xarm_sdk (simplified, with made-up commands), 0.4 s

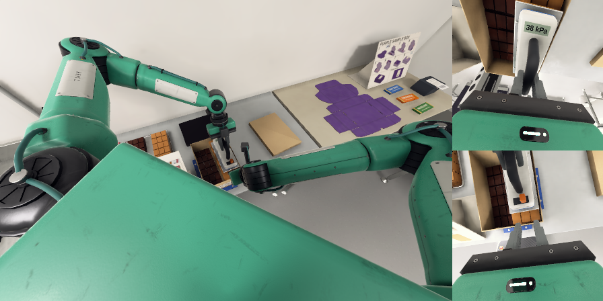R 366 99 166, 32 36 -88, 75 -66 0, 26. L 445 200 179, -23 -28 -93, 75 -66 1, 18. Base. Camera 117 32 745, 47 23 -85, 44 -90 0
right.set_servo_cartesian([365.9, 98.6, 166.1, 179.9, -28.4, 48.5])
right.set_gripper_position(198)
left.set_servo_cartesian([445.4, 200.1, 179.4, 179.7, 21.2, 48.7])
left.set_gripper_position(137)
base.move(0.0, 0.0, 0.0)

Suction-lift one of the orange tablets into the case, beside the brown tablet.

right.set_servo_cartesian([398.9, 136.2, 102.5, 179.9, -28.4, 48.5])
left.set_servo_cartesian([448.4, 198.2, 124.4, 179.7, 21.2, 48.8])
left.set_gripper_position(0)
